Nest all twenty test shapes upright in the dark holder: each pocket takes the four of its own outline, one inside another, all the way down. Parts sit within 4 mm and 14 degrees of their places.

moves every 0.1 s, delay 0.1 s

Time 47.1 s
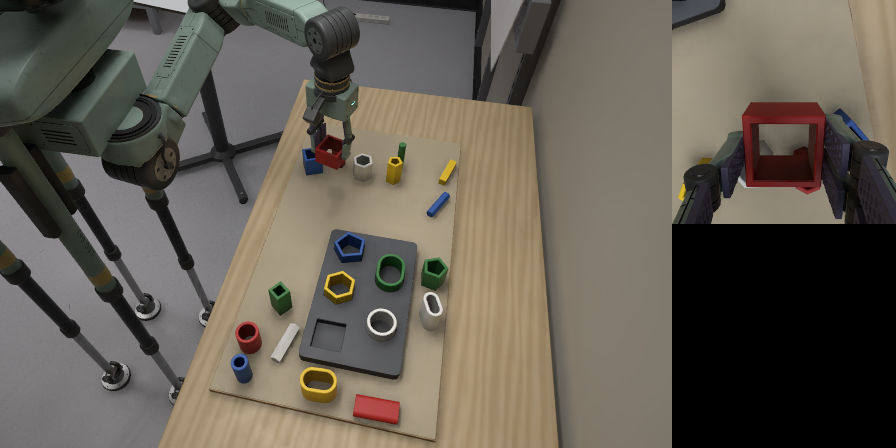C552 R498668428500600501412500548051e444627495

R500501446499495500500e538499475
R500500447500494500500e538500471
R501500446500494499500e539503467
R501500445499495499500e537503464
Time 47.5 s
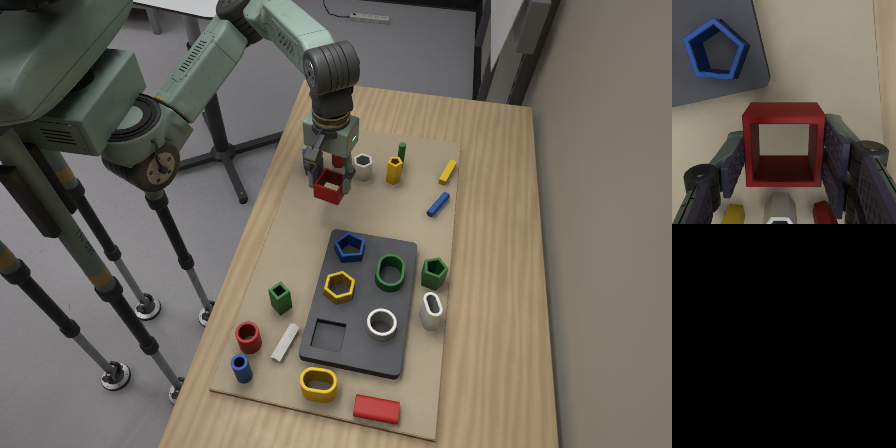C552 R498668405500600501408499540051e461627481

R500500445499495500500e533499461
R500500446499494500500e533504459
R500500446499494499500e529503457
R500500446500494500500e523498454
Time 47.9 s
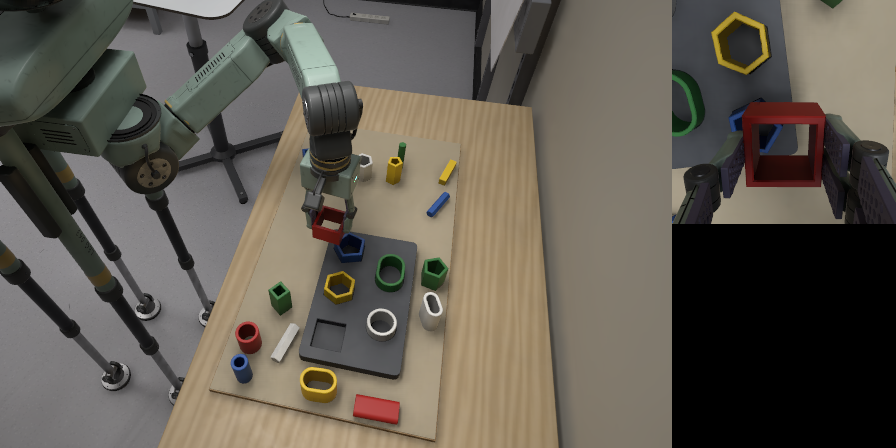C552 R497668383500600500406500533051e472627467

R500499445500494500500e524504451
R500501446499495499500e521507452
R501507449499496499500
R501513453499497499500
